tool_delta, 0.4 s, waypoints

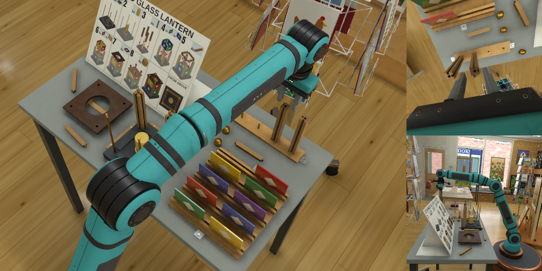R 275 977 785, 0 100 0, -77 0 64, 37. Camera 1172, 3 83 56, 100 -4 0

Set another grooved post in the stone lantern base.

R501501547500500499500
